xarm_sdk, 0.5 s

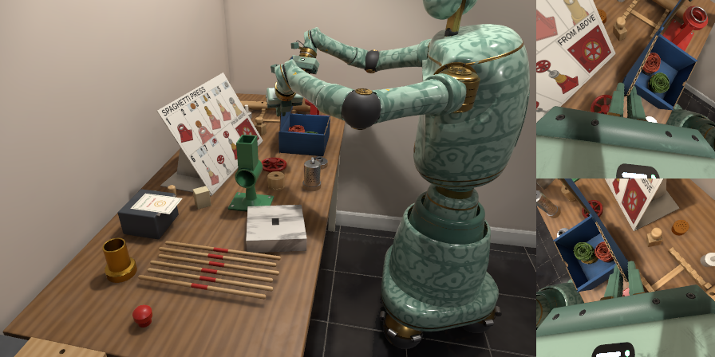R 632 -122 182, 21 60 -77, 95 -31 1, 11. L 608 164 182, 29 -57 -77, -89 -46 0, 8. Base. Camera 245 1372 659, 28 -82 -50, -95 -31 -3
right.set_servo_cartesian([632.1, -121.6, 181.7, 179.0, -39.6, 72.4])
right.set_gripper_position(82)
left.set_servo_cartesian([607.9, 163.6, 182.1, -179.8, -39.8, -63.0])
left.set_gripper_position(60)
base.move(0.0, 0.0, 0.0)

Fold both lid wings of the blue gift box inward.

right.set_servo_cartesian([610.3, -110.0, 182.4, 178.9, -40.1, 52.3])
right.set_gripper_position(22)
left.set_servo_cartesian([588.9, 148.8, 182.9, -179.7, -40.0, -42.4])
left.set_gripper_position(0)
base.move(0.1, 0.0, 0.0)
